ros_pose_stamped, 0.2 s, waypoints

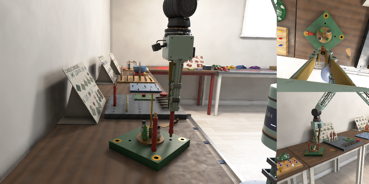R 760 320 173, 0 0 -100, 2 -100 0, 17. Camera 917 1035 381, -4 -97 -22, -100 3 3
pose: {position: {x: 0.7598, y: 0.3200, z: 0.1734}, orientation: {x: -1.000, y: -0.012, z: 0.000, w: 0.002}}
gripper: {position: 0.0168}

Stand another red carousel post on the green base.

pose: {position: {x: 0.7597, y: 0.3201, z: 0.1719}, orientation: {x: -1.000, y: -0.012, z: 0.000, w: 0.001}}
gripper: {position: 0.0100}
